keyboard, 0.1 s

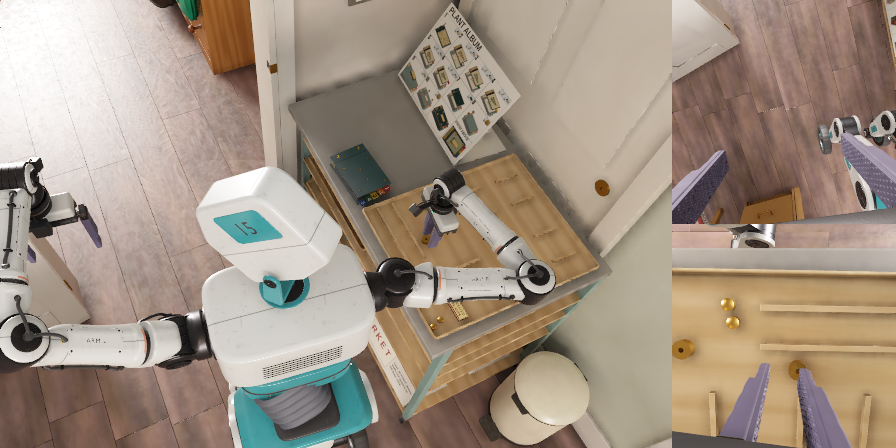R 324 1419 831, 0 100 0, -29 0 96, 32. L -545 1163 633, 0 100 0, 96 0 30, 128. Base. Camera 1476, 4 85 52, 100 -4 0

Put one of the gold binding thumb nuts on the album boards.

R> f2 w4
